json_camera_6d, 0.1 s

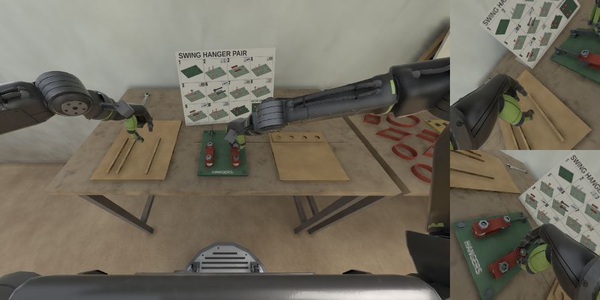R 39 -20 553, 0 62 79, -54 -66 52, 23, tips 15 28 124, 23 66 126, 7 66 125, -10 41 64, -22 40 58. L -267 -56 503, 0 64 76, -26 74 -62, 22, tips 15 -21 124, 15 -72 125, 7 -44 74, -10 -40 66, -21 -39 59. Base. Head 0 50. Camera 463, 0 -64 -77
{"right": {"position": [0.039, -0.020, 0.553], "rotation": [-0.841, 0.423, -0.337, -0.541, -0.661, 0.519], "gripper": 0.023, "thumb": [0.015, 0.028, 0.124], "index": [0.023, 0.066, 0.126], "middle": [0.007, 0.066, 0.125], "ring": [-0.010, 0.041, 0.064], "little": [-0.022, 0.040, 0.058]}, "left": {"position": [-0.267, -0.056, 0.503], "rotation": [0.966, 0.198, -0.165, -0.257, 0.739, -0.623], "gripper": 0.022, "thumb": [0.015, -0.021, 0.124], "index": [0.015, -0.072, 0.125], "middle": [0.007, -0.044, 0.074], "ring": [-0.010, -0.040, 0.066], "little": [-0.021, -0.039, 0.059]}, "base": [0.000, 0.000, 0.000], "head": [-0.001, 0.871]}

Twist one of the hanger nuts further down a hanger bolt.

{"right": {"position": [0.040, -0.020, 0.553], "rotation": [-0.666, 0.576, -0.474, -0.746, -0.530, 0.403], "gripper": 0.023, "thumb": [0.015, 0.027, 0.125], "index": [0.023, 0.066, 0.126], "middle": [0.007, 0.066, 0.125], "ring": [-0.010, 0.041, 0.066], "little": [-0.022, 0.040, 0.058]}, "left": {"position": [-0.267, -0.056, 0.503], "rotation": [0.966, 0.198, -0.164, -0.257, 0.739, -0.623], "gripper": 0.021, "thumb": [0.015, -0.021, 0.124], "index": [0.015, -0.072, 0.125], "middle": [0.007, -0.044, 0.074], "ring": [-0.010, -0.040, 0.066], "little": [-0.021, -0.039, 0.059]}, "base": [0.000, 0.000, 0.000], "head": [-0.001, 0.871]}
